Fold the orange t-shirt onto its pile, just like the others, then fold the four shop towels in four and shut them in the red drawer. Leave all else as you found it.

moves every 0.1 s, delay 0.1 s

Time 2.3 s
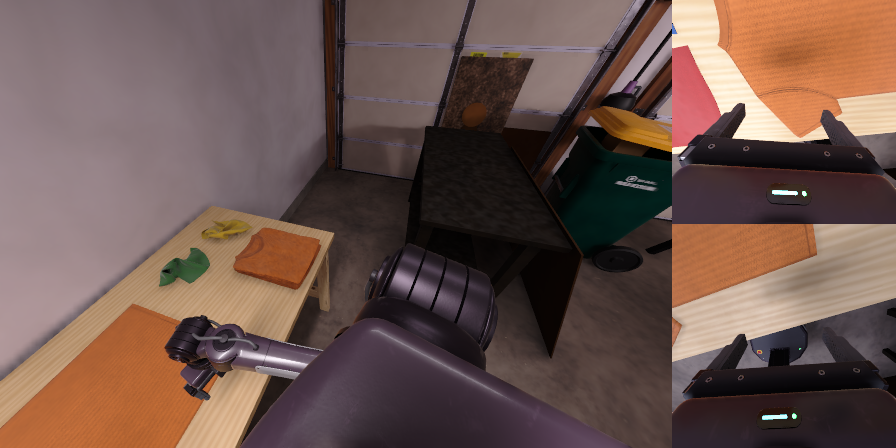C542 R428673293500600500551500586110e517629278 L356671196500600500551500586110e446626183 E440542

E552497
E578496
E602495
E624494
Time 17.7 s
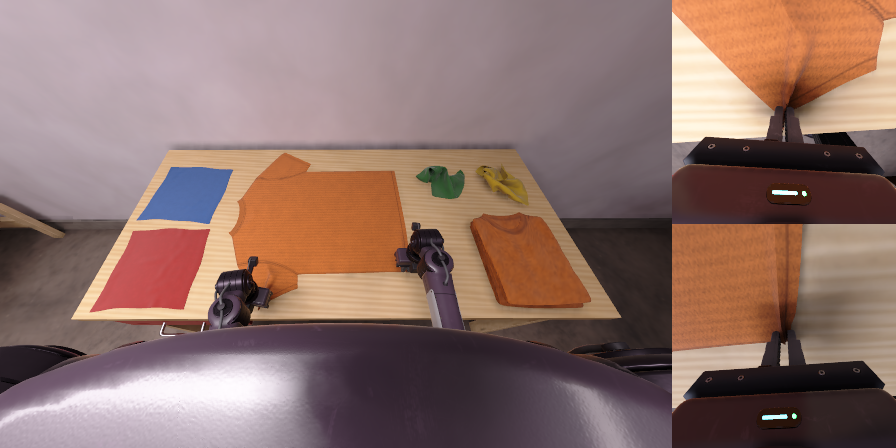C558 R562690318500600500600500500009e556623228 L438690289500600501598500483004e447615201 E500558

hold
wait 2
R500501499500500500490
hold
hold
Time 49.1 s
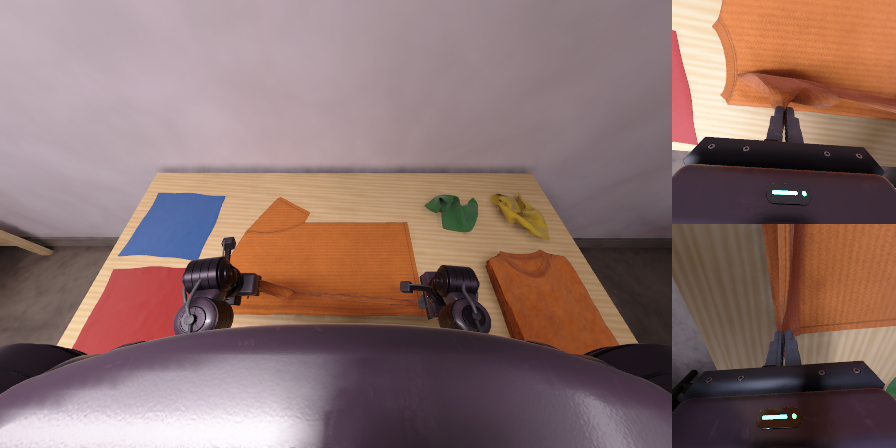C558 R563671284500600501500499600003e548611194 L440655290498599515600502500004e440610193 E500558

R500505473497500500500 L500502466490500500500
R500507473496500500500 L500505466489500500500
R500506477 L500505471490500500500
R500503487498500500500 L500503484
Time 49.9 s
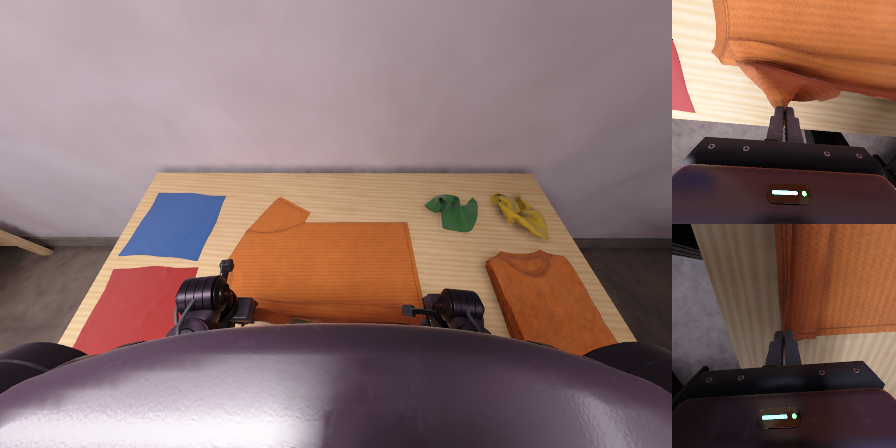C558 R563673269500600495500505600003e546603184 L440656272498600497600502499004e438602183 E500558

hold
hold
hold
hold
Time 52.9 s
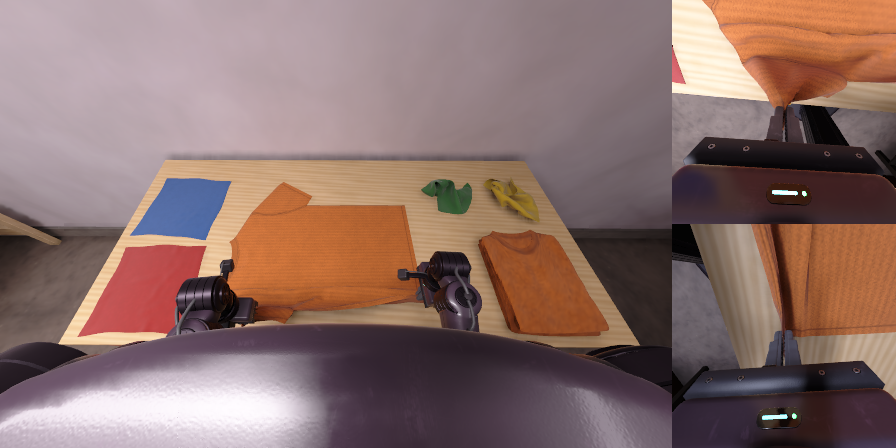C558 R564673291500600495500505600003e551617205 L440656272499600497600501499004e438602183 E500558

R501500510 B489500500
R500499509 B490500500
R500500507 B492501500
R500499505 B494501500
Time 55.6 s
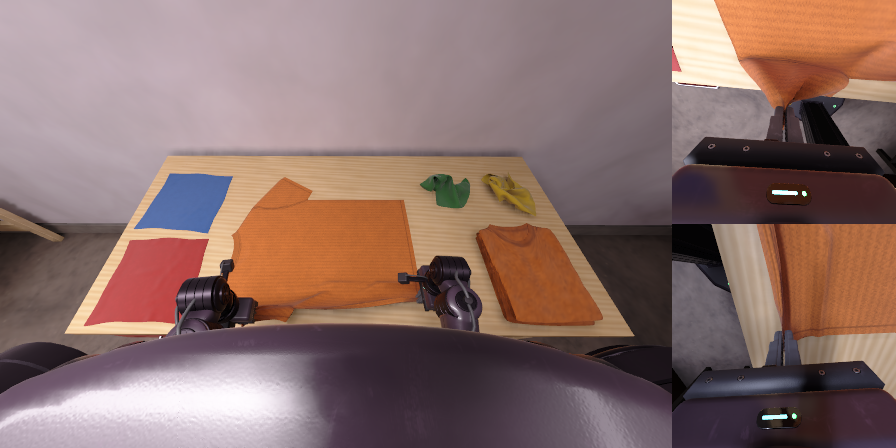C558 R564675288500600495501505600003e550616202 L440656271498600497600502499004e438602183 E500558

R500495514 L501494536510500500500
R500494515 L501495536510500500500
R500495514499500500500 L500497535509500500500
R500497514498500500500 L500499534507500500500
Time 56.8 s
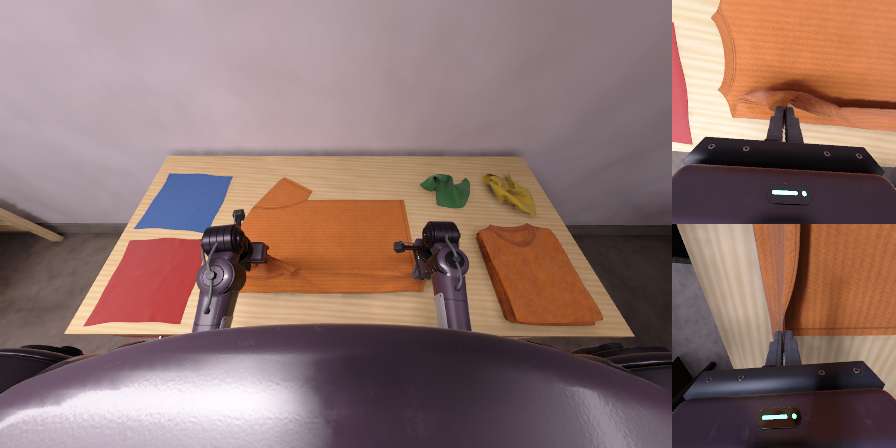C558 R564674307500599486501514599003e554623225 L441658315499598520600501499004e441620215 E500558

R500506512496500500500 L501515527497500499500
R500507512496500500500 L500515526496500500500
R500508511495500500500 L500518524494500500500
R500510509494500500500 L500521521492500500500
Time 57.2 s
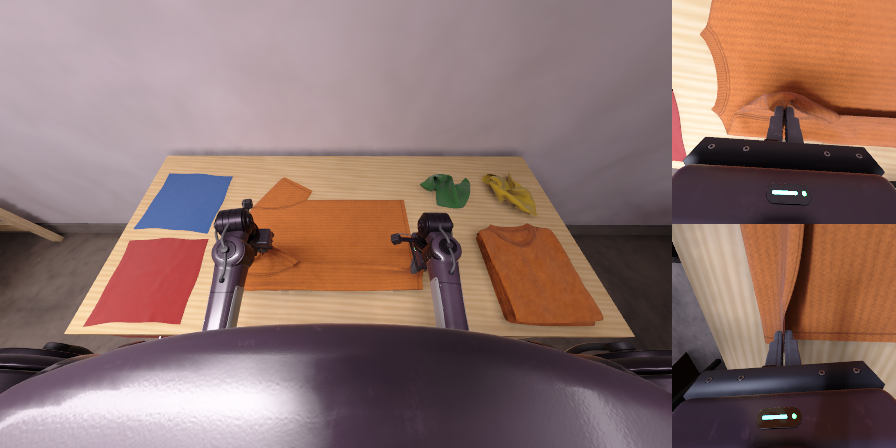C558 R564677312500598480501520598003e555623233 L441665327500599514600500499004e442623229 E500558

R500511509493500500500 L500523519491500500500
R500511508492500500500 L500524518491500500500
R500511507492500500500 L500523515488500500500
R500510505492500500500 L500522511485500500500
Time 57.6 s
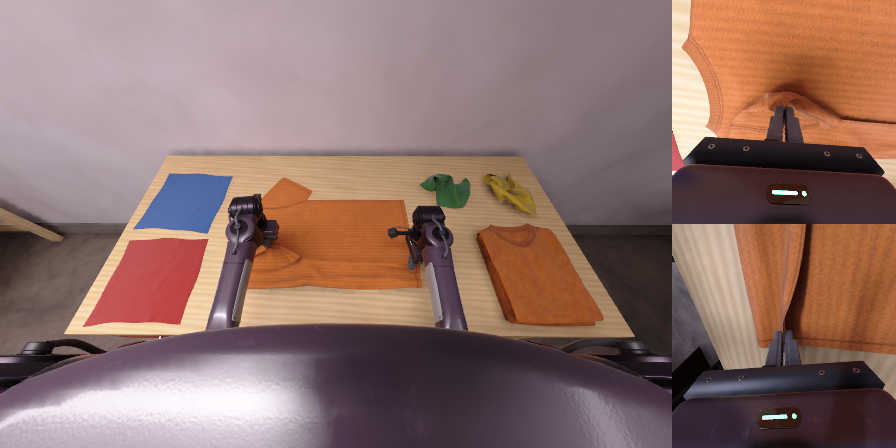C558 R564682316500595469501531595003e557622243 L441676336500600500600500499004e442622245 E500558

R500510505492500500500 L500521510483500500500
R500509504492500500500 L500518509483500500500
R500505502 L500510505490500500500
hold
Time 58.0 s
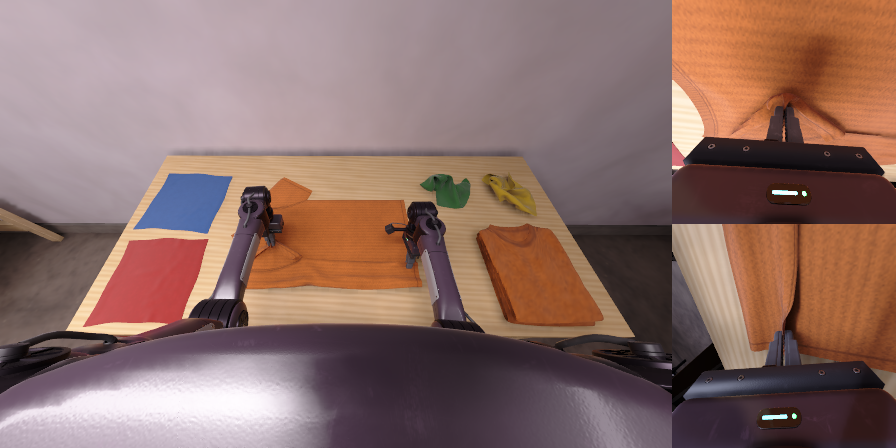C558 R564687319500590457501543590003e558620253 L441686341500597475600500499004e443616265 E500558

L500498496500500500500
hold
hold
hold
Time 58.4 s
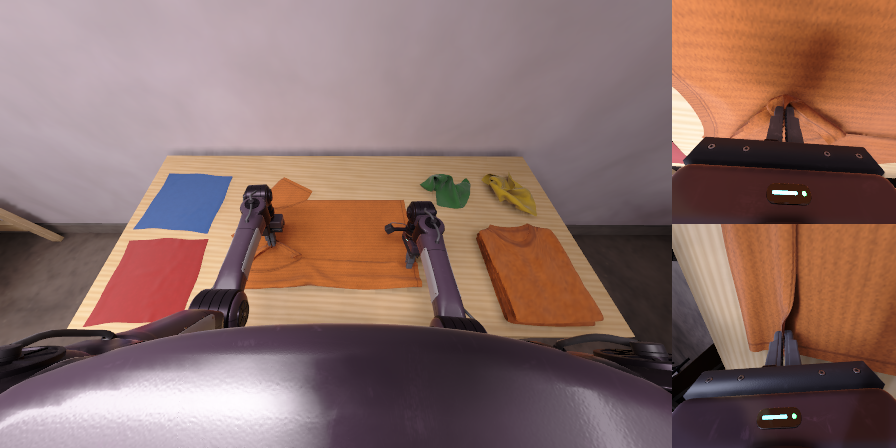C558 R564687319500590456501544590003e558620254 L441686341500596472600500499004e443615267 E500558

R500500501
hold
R500499499
R500499499
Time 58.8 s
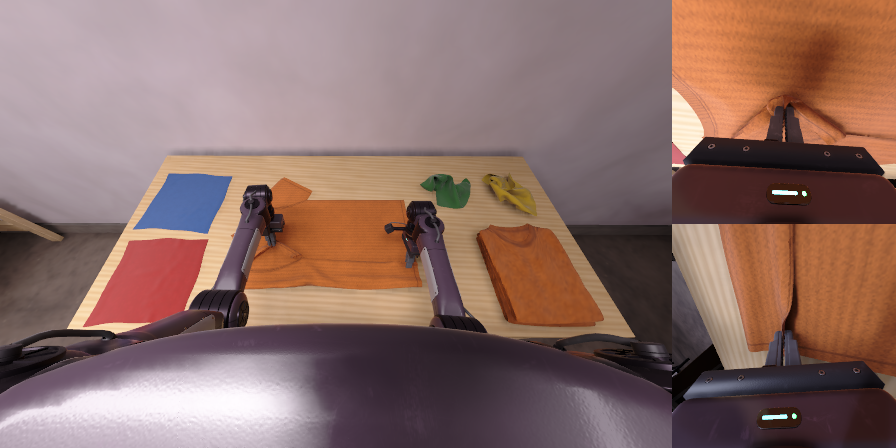C558 R564687319500590456501544590003e558620254 L441686341500596473600500499004e443616266 E500558

hold
hold
R500499499500500500537 L500499499499500500540
L500499499499500500540
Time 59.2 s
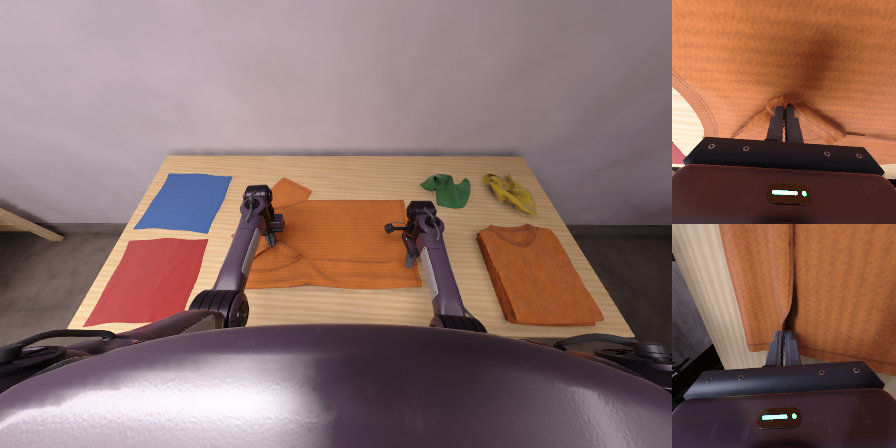C558 R564687320500590456501544590003e558620254 L441686341500596473600500499004e443616267 E500558

L500498499500500500540
L500498499500500500540
hold
hold
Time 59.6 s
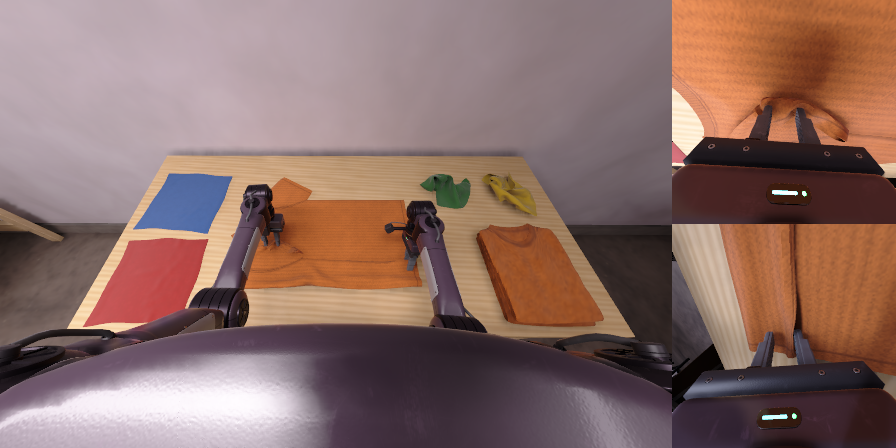C558 R564687319500590456501544590035e558620254 L441687341500596472600500499041e443615268 E500558

hold
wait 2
L500499499
hold
hold
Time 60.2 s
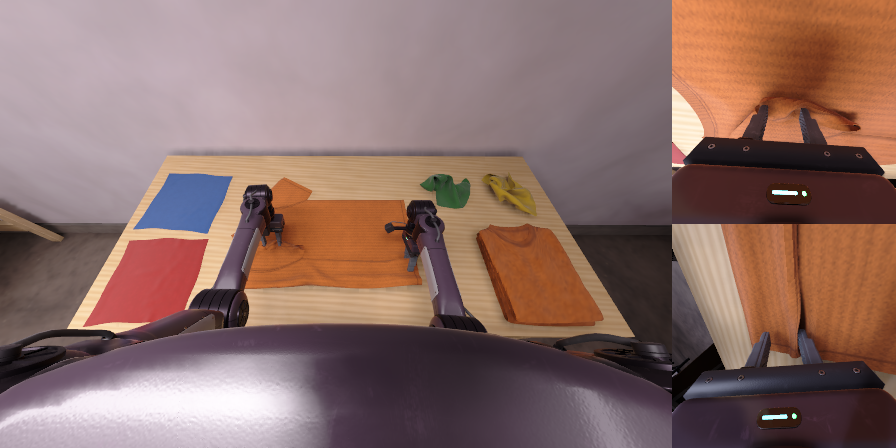C558 R564687320500590456501544590039e558620255 L441686341500596473600500499045e443616267 E500558

hold
R500492501504500500500 L500501506504500500490
R500482504508500500500 L500504513508500500490
R500481510509500500500 L500502518509500500490
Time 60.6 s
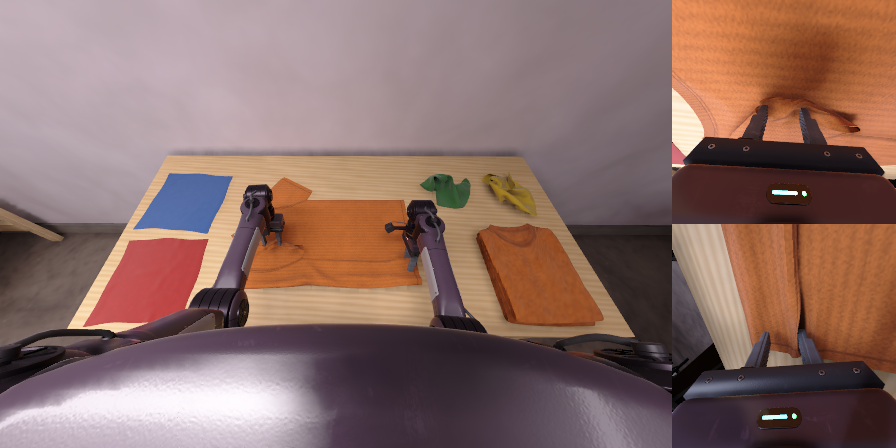C558 R564686320500591458501542591040e558620253 L441687342500597474600500499045e443615267 E500558

R500485516510500500500 L500500523508500500500
R500487519510500500500 L500499526508500500500
R500487519510500500500 L500499526508500500490
R500487520510500500500 L500497524508500500500
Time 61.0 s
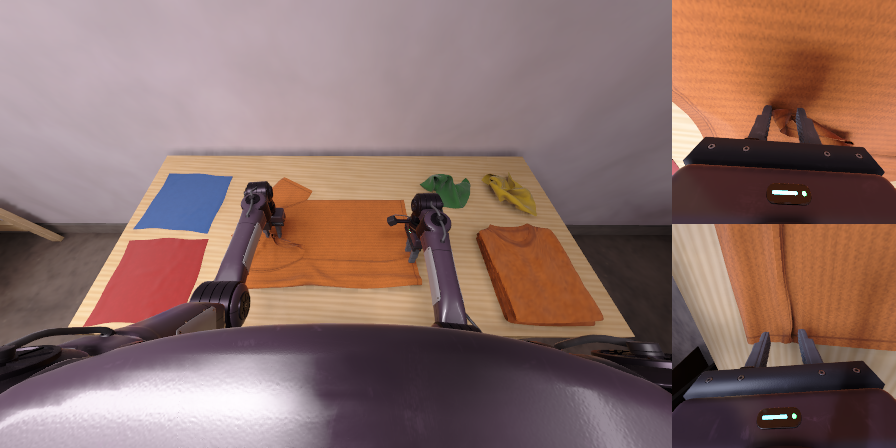C558 R564679326500596472501528596040e557621251 L441688353500599486600500499035e443613271 E500558

R499488520510500500500 L500493522509500500495
R499488521510500500500 L500486518510500500500
R500488523510500500500 L500480516511500500500
R500489524510500500500 L500478514512500500500
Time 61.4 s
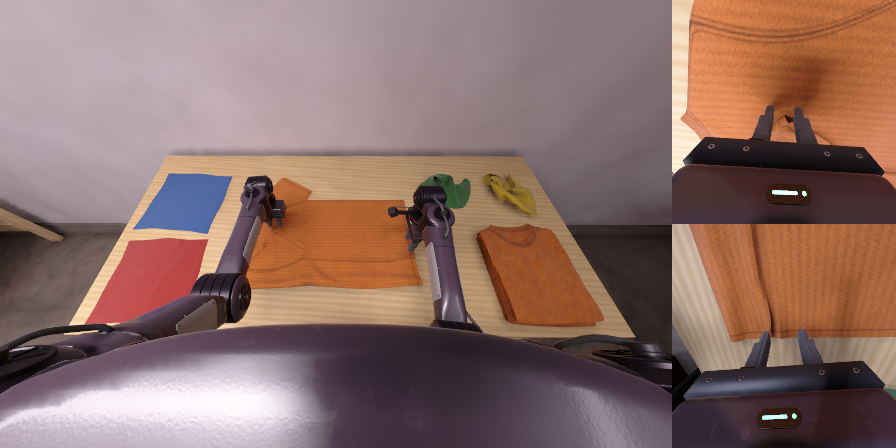C559 R564674336500599487501513599040e557621252 L441685362500600499600500499030e444612273 E500558

R500491522510500500500 L500480512511500500500
R500494513 L500487507507500500500
R500497504502500500500
hold
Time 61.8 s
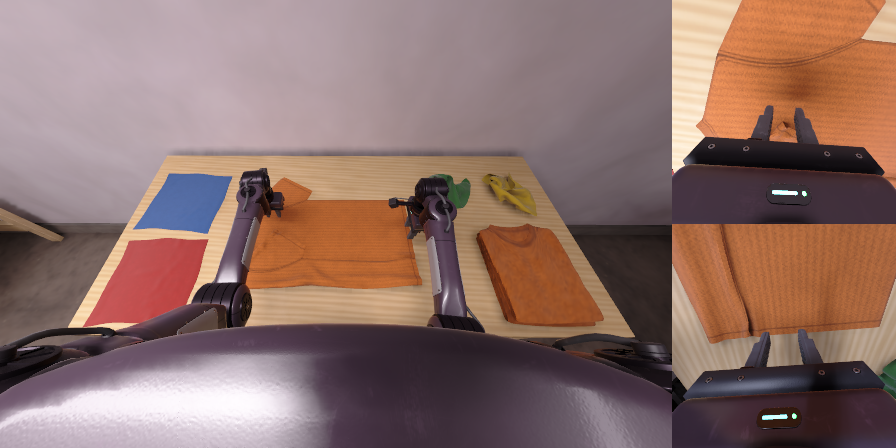C558 R564670345500600499501501600040e557620255 L441677368500599514600500499030e444614270 E500558

hold
hold
hold
R500499497
R500499496 L500499498
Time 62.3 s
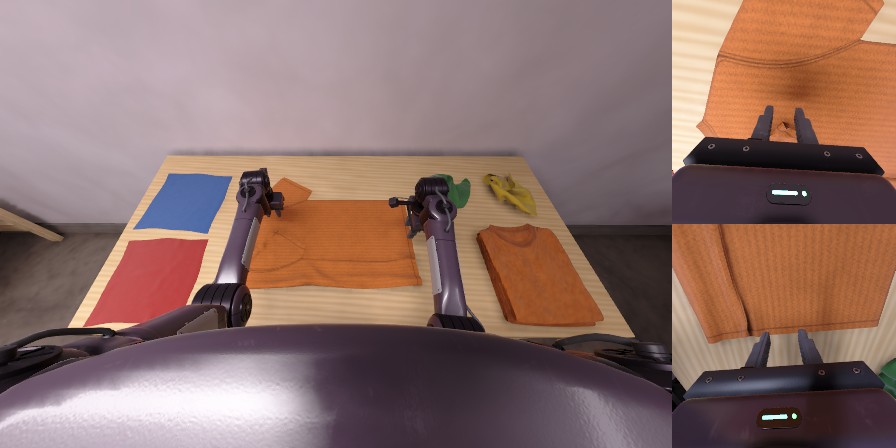C558 R564670345500600500501500600040e557620254 L441677368500599514600500499030e444614269 E500558

hold
hold
hold
B501500500
B507500500
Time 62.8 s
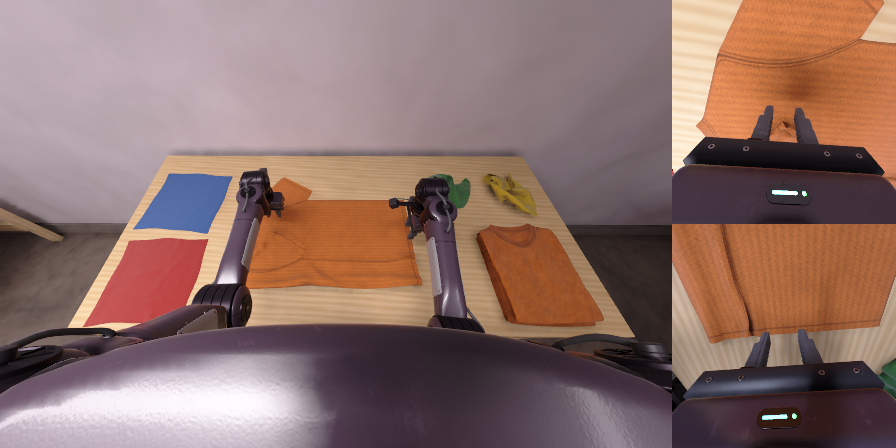C558 R564670344500600500501500600040e557620254 L441677368500599514600500499030e444614269 E500558

B517500500
B527499500
B535499500
L500500502 B540499500
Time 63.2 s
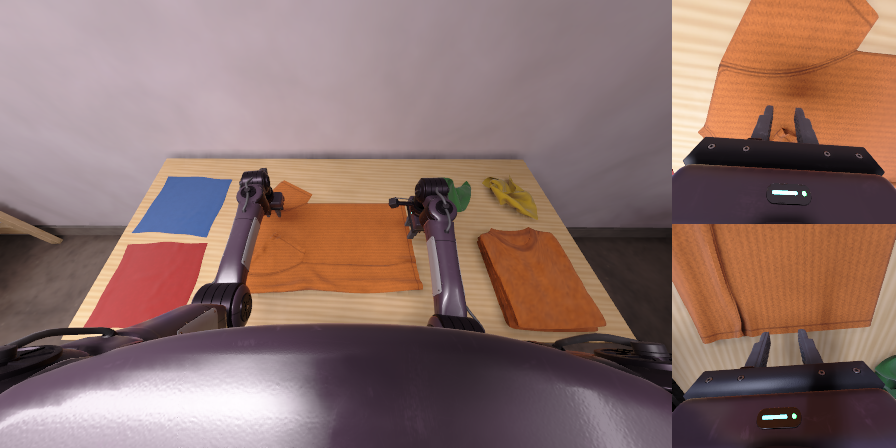C558 R564669346500600500501500600040e557620257 L441677369500599514600500499030e444614272 E500558

B543499501
B542499501
B539499500
B534499500
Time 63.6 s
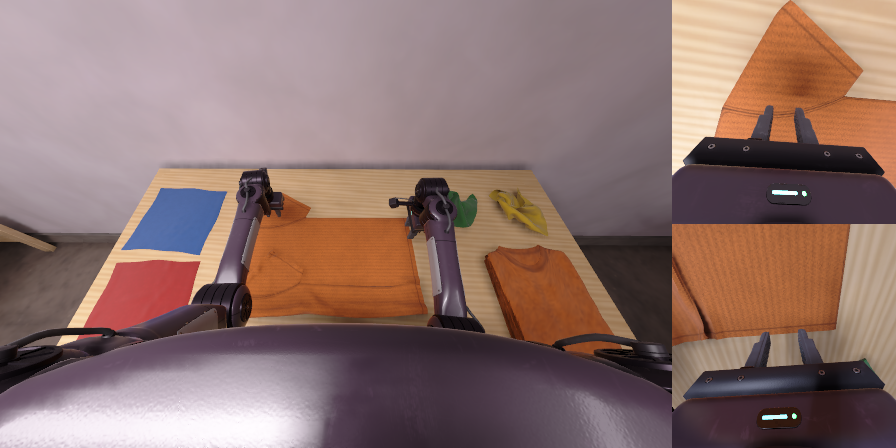C559 R564670344500600500501500600040e557620253 L441677368500599514600500499030e444614269 E500558

B526500500
B517500500
hold
hold
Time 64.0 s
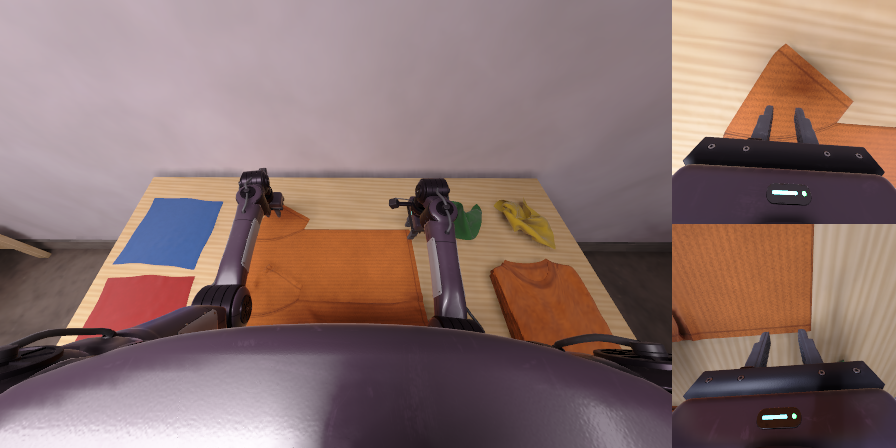C559 R564670343500600499501501600040e557620252 L441677367500599514600500499030e444614267 E500558

hold
hold
hold
hold
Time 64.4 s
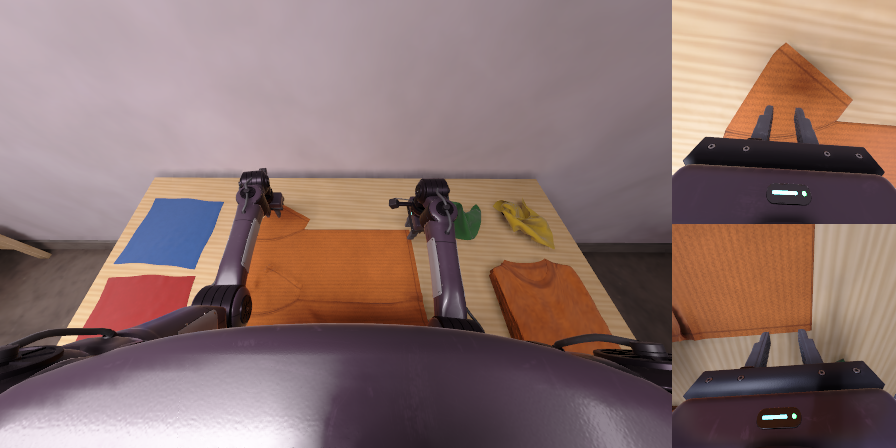C558 R564669344500600500501500600040e557620255 L441677368500599514600500499030e444615270 E500558

hold
hold
hold
R500499498
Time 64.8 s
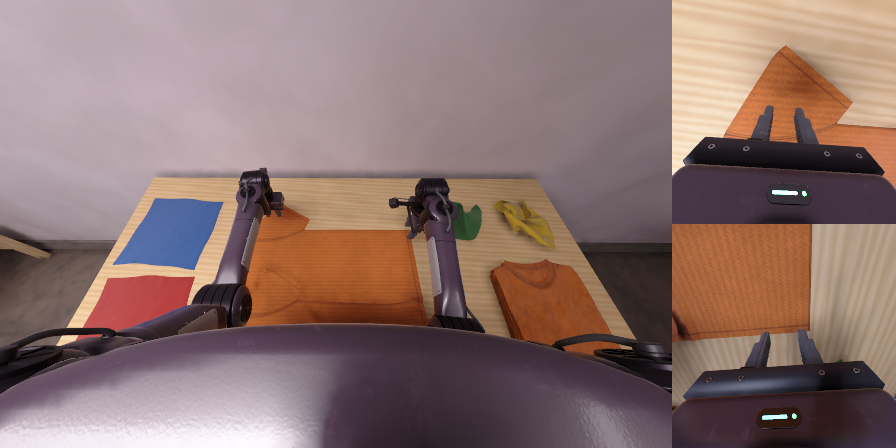C559 R564670344500600500501500600040e557620253 L441677368500599514600500499030e444614269 E500558

R500499499 L500499499
hold
Re500505504 Le500505503
R500498499e500511504 L500498499e499511502
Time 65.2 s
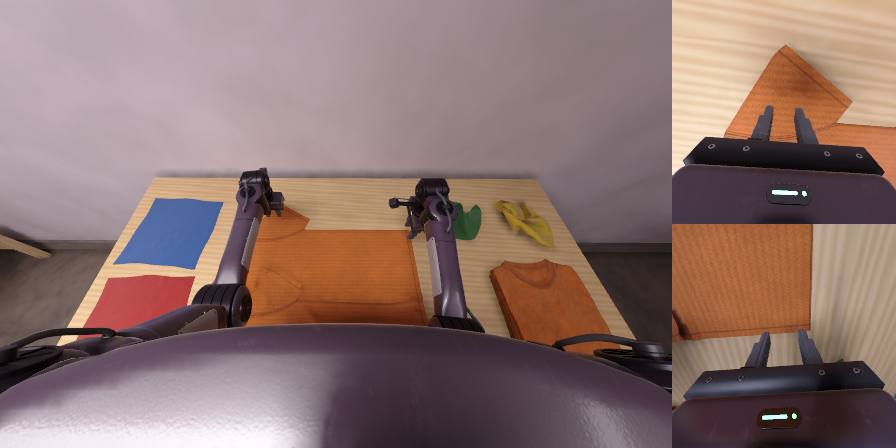C558 R564670344500600500501500600040e557620254 L441677368500599514600500499030e444614269 E500558

Re499514505 Le499514502
Re499515505 Le499515503
Re499516506 Le499517503
Re499517506 Le499517503
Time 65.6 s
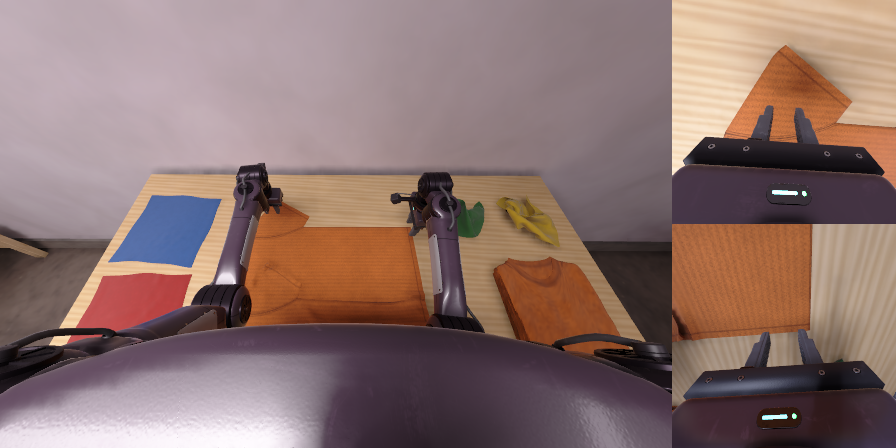C558 R564663344500600500501500600040e556620255 L441671368500599514600500499030e444614269 E500558

Re499516506 Le499516504
R500500499e500515506 L500499499e500515504
Re500513506 Le500513504
Re500510506 L500500499e499509504
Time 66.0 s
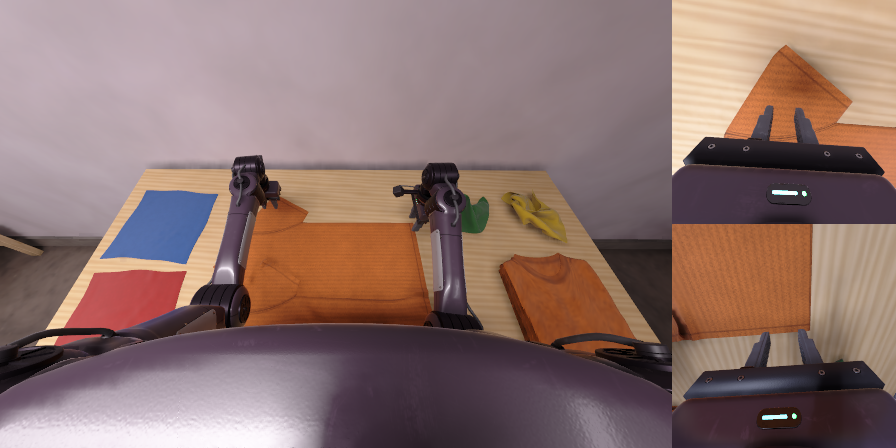C558 R564656344500600500501500600040e556621256 L441664368500599514600500499030e443615269 E500558

Le499505504
hold
hold
hold
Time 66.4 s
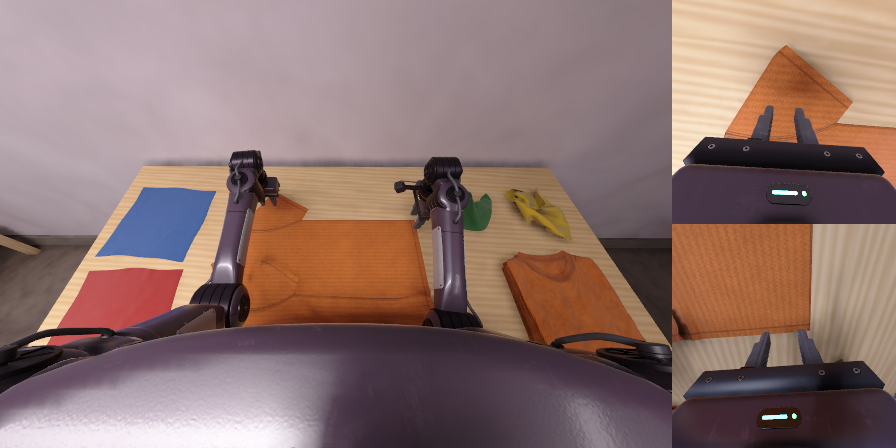C558 R564652344500600500501500600040e556619257 L441659368500599514600500499030e443614269 E500558

R504515506 L500508515499495499515
R509530513 L500515531498490499500
R511535516 L501517537498489499500
R510531515 L501516534498490499500
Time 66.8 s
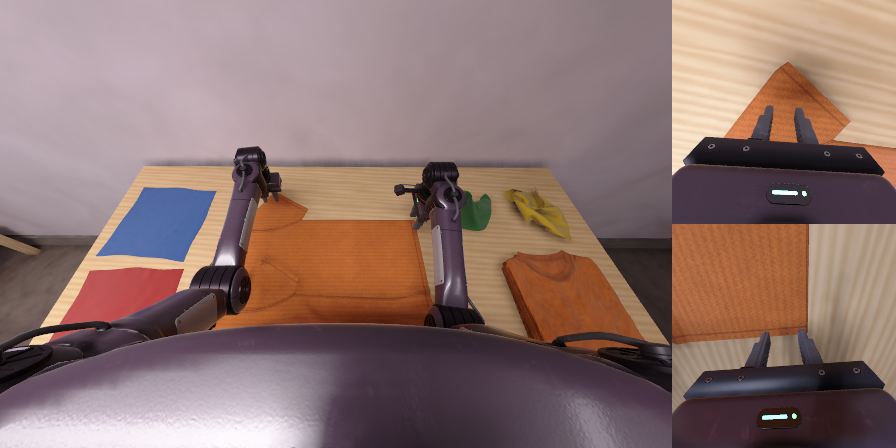C558 R567661348500600499501501600040e557619259 L441664377500599512600499508037e444610277 E500558

R507519508 L500509520499493499500
hold
hold
R499499497
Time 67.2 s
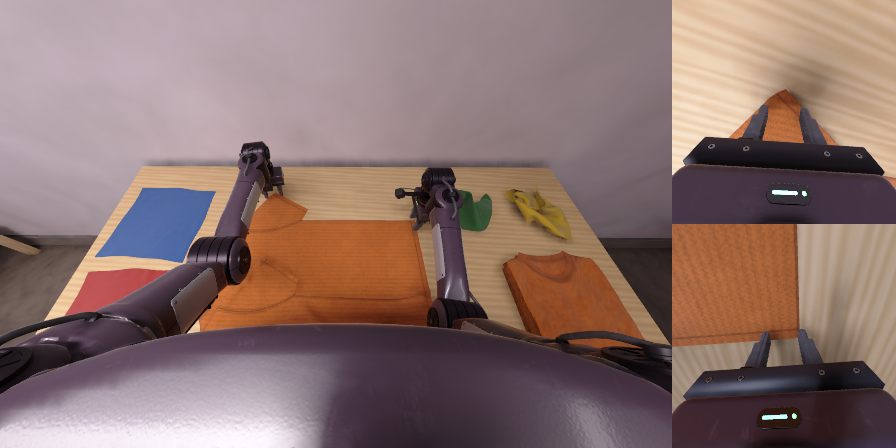C559 R569667351500600500501500600040e558618261 L441668384500600510599498517045e444600288 E500558

L500499499
hold
hold
hold
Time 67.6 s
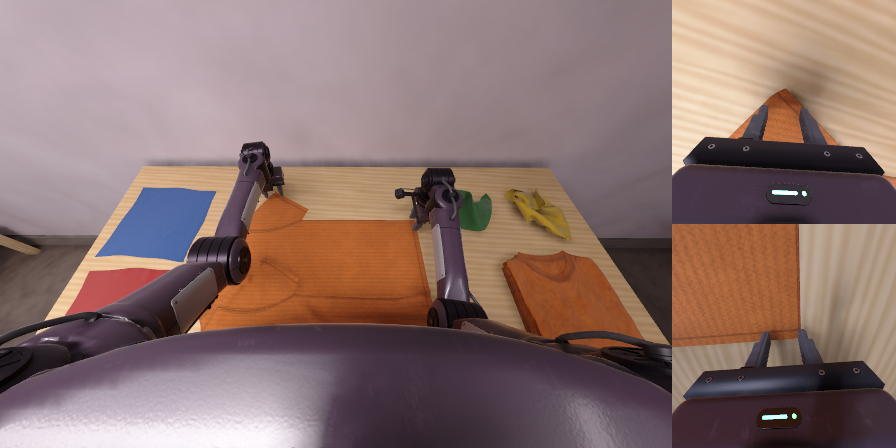C559 R569668351500600500501500600040e558618261 L441668384500599510599498516045e444600288 E500558

hold
hold
hold
hold
R499499500
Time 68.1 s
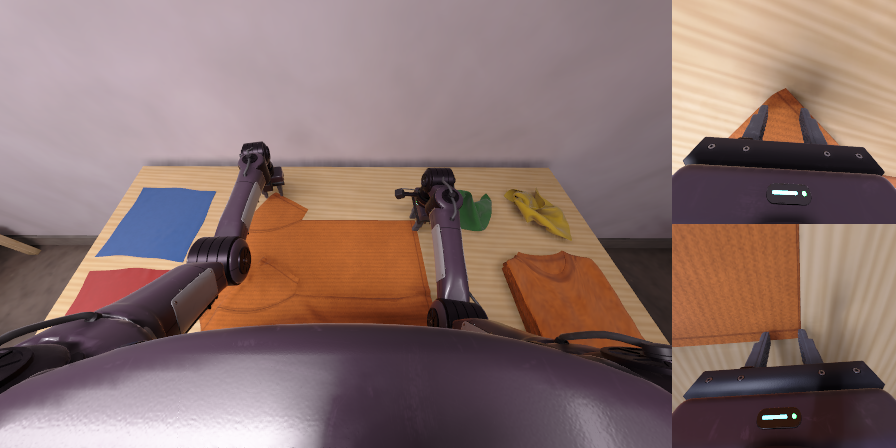C559 R569668351500600500501500600040e558618261 L441667384500599510599498516045e444600288 E500558

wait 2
R500499499
hold
R500502499 L500501499
R500507499 L500506499
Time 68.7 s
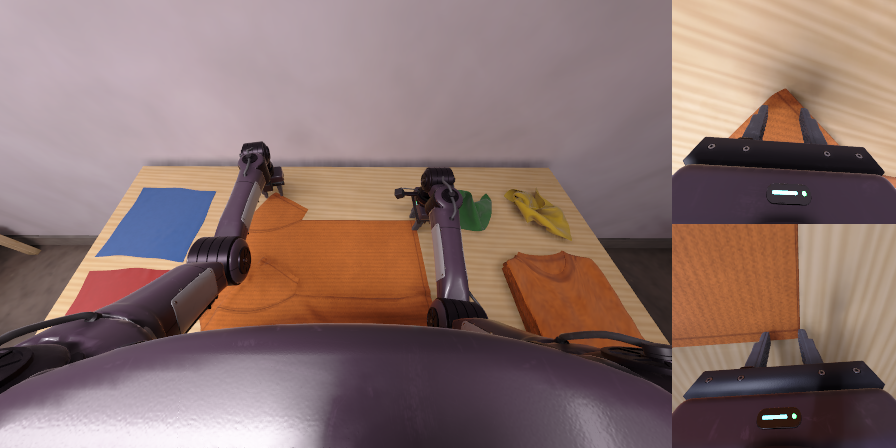C559 R569668352500600500501500600040e558618261 L441668384500599510599498516045e444600288 E500558

R500510499 L500510498
R501511499 L501511498
R501509499 L501508498
R500504499 L500503498
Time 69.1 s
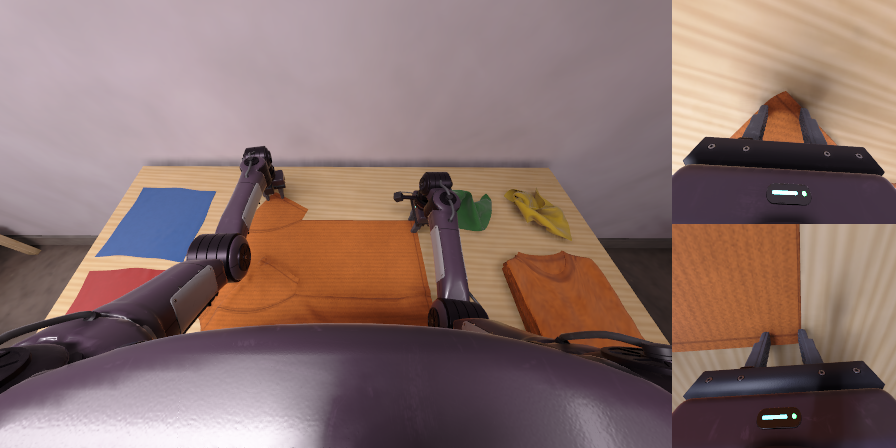C559 R569672351500600499501501600040e559618261 L442672384500599510599498516045e444599289 E500558

hold
L500501498
hold
R500501499500500500494 L500501498500500500492
hold
R500501499500500500494
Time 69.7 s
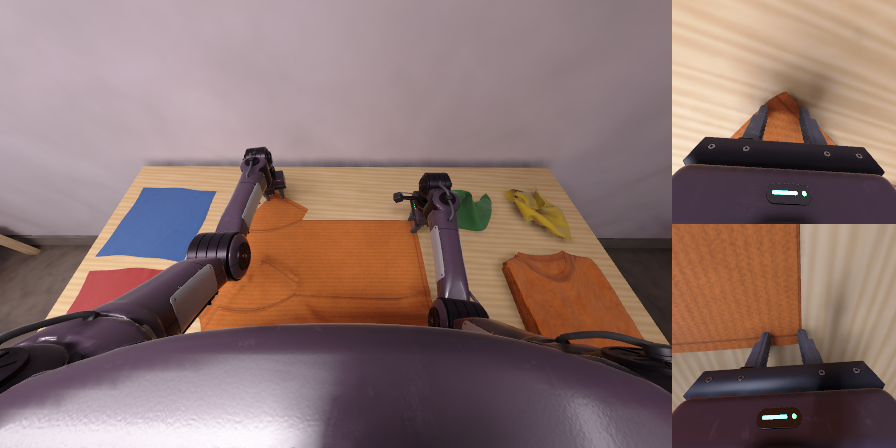C558 R569673352500600500501500600040e559617262 L442672385500599510599499516045e445598290 E500558

hold
hold
hold
R499501498501500500494 L500501497500500499494
R499501497
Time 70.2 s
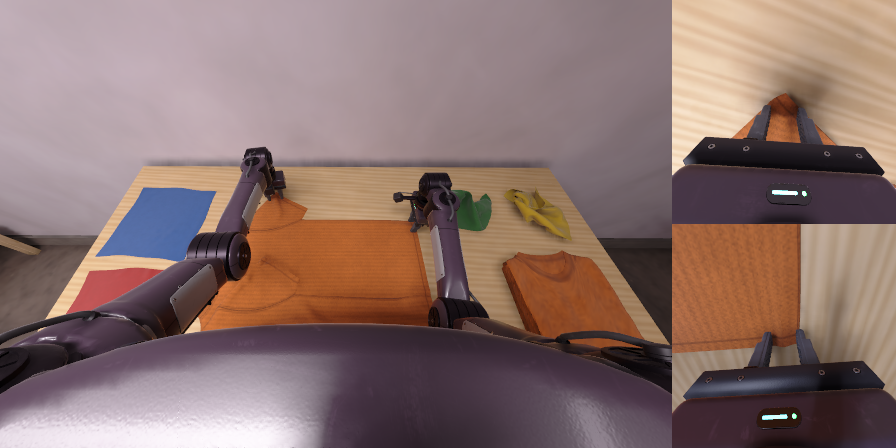C558 R569673352500600499501501600034e559617262 L442672385500599510599499516037e445598290 E500558

R500501496500500500494 L500501497500500500493
R500501496
R500501496500500500494 L500501498500500500494
R499501496
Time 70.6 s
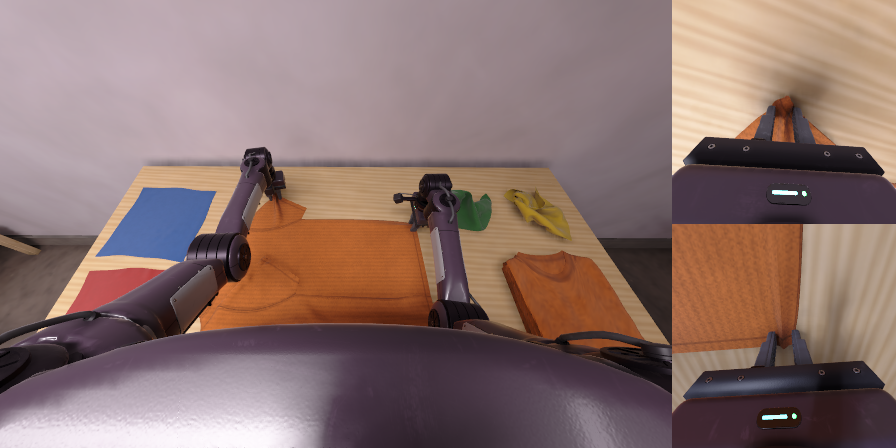C558 R569672351500600500501500600022e559618261 L442672384500599511599498516025e445599290 E500558

R499501496500500500495 L500501497500500500493
R499501496
R500501496500500500494 L500501497500500500496
R500501495500500500494
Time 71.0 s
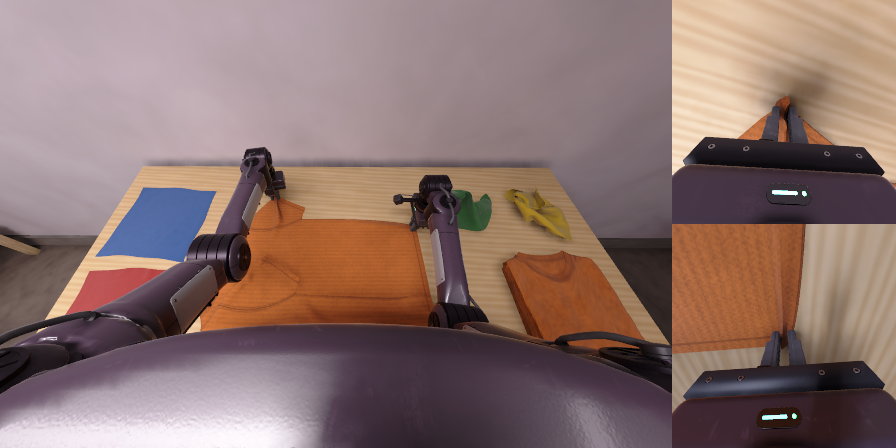C558 R569672350500600500501500600011e559618260 L442672384500599511599498516012e445599289 E500558

L500501497500500500495
R499501496
R499501495 L500501497
R500501495500500501490
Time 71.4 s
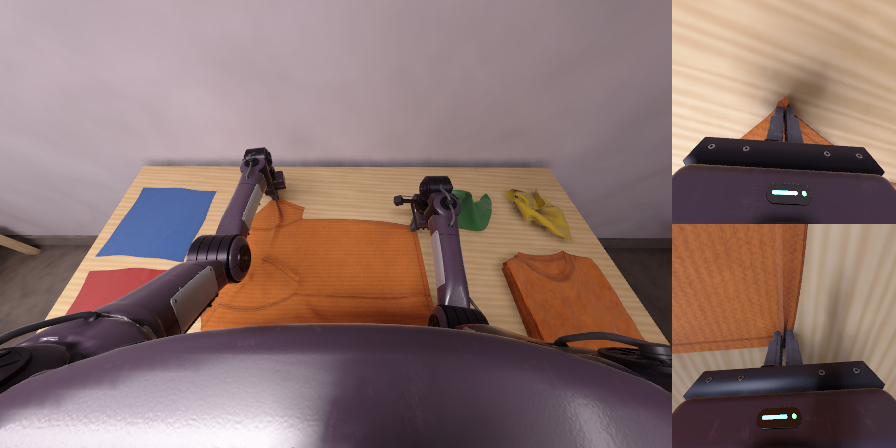C558 R569672349500600500501500600005e559619258 L442672384500599511599498516003e445599289 E500558

R500501496
hold
hold
L500501497
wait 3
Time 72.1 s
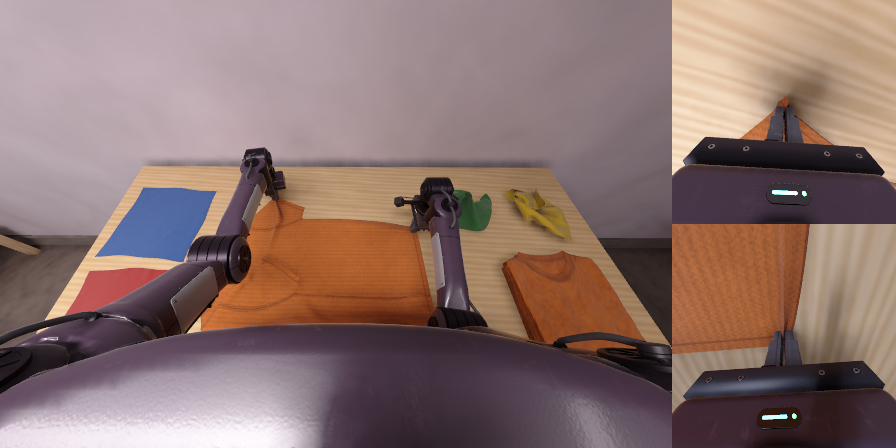C558 R569672348500600500501500600004e558619257 L442672384500599511599498516003e445599289 E500558

hold
Le495497503
hold
hold
hold
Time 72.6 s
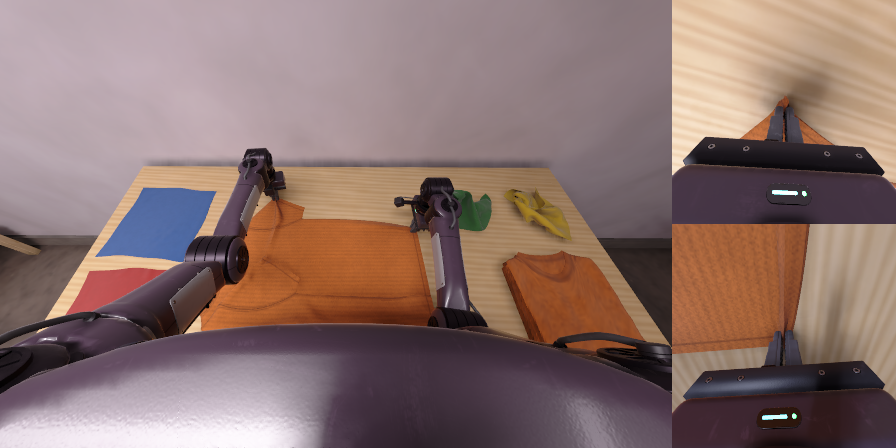C558 R569673348500600500501500600004e558619257 L442672384500599511599498516003e443600289 E500558

hold
R500496496501500500500e500500502 L500488492503501500500
R500490495503500500500 L500475487506502500500
R500486494504500500500 L500468484508502500500
R500484494504500500500 L500467484509502500500
